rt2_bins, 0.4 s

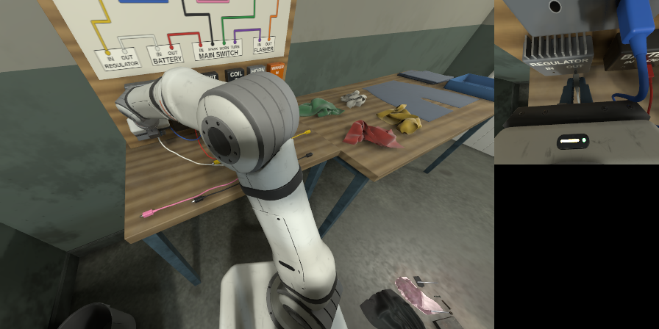R 562 449 899, 59 25 -77, 39 -92 0, 11. Base. Camera 4 144 1255, 71 -5 -70, -7 -100 0

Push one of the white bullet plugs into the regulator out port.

0 138 132 128 128 127 128 255 128 128 128
